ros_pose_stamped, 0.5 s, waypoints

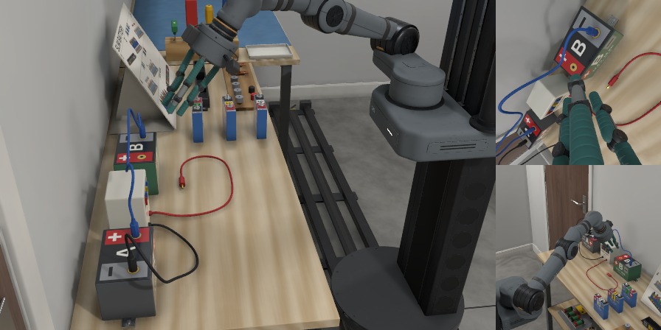R 691 92 210, 58 16 -80, -15 -94 -30, 32. Base. Camera 670 1262 777, -11 -84 -53, -99 13 1
pose: {position: {x: 0.6909, y: 0.0921, z: 0.2104}, orientation: {x: -0.941, y: 0.118, z: -0.294, w: 0.120}}
gripper: {position: 0.0318}
base: {forward: 0.0000, left: 0.0000, turn_left: 0.000}

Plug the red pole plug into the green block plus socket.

pose: {position: {x: 0.6809, y: 0.0739, z: 0.1178}, orientation: {x: -0.937, y: 0.046, z: -0.126, w: 0.323}}
base: {forward: 0.0000, left: -0.0001, turn_left: 0.000}
